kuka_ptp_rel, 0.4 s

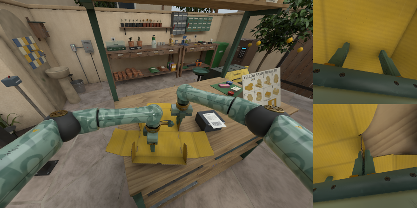R joints 90 18 -91 62 114 -99 76, 608 -134 47, 1 1 -100, -3 -100 -1, 2. L joints 87 12 -95 84 108 -98 12, 490 17 15, 0 1 -100, -100 4 0, 70. Torso joints 284. Base. Head 0 37. Camera 173 0 514, 80 0 -60, 0 -100 0

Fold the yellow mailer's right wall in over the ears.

R: PTP_REL {A1 0.85, A2 9.54, A3 -2.60, A4 23.97, A5 -17.90, A6 9.37, A7 13.16}
R: GRIP(0.0)
L: PTP_REL {A1 0.03, A2 -0.01, A3 -0.02, A4 0.06, A5 0.02, A6 -0.03, A7 0.08}
L: GRIP(70.4)
